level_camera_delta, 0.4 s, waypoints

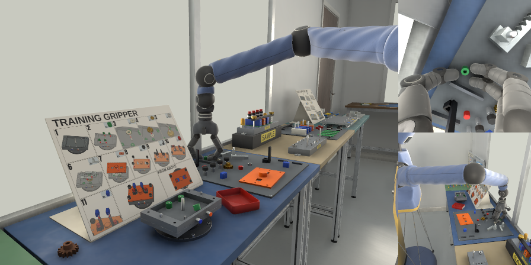R 24 340 1148, 0 100 1, 99 1 -15, 20, tips 0 -23 158, 15 20 160, -15 20 159. Base. Camera 342, 0 19 98, 100 1 0

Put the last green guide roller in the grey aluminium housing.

R500500500500500500490t500506500i500495500m500496500 B500500500
